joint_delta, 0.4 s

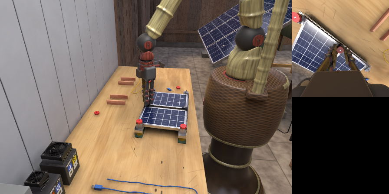R joints -33 12 38 97 0 33 -18, 455 276 86, 0 0 -100, 77 -64 0, 24. Torso joints 187. Base. Camera 136 1117 584, 32 -82 -47, -93 -36 -1

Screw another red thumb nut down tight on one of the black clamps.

R498499500502499500999490 B500500500
